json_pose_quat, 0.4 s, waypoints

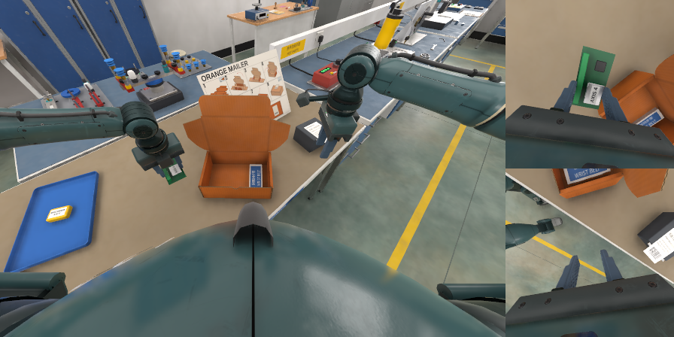R 450 -194 1013, 0 0 -100, 100 -2 0, 40. L 443 259 926, 15 9 -98, 58 -81 2, 47. Base. Head 0 52. Camera 104 0 1360, 62 0 -79, 0 -100 0
{"right": {"position": [0.450, -0.194, 1.013], "rotation": [0.003, -0.714, -0.700, 0.000], "gripper": 0.040}, "left": {"position": [0.443, 0.259, 0.926], "rotation": [0.018, -0.948, -0.305, -0.085], "gripper": 0.047}, "base": [0.000, 0.000, 0.000], "head": [0.002, 0.907]}

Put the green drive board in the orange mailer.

{"left": {"position": [0.465, 0.122, 0.919], "rotation": [0.001, -0.993, -0.077, -0.087], "gripper": 0.044}}
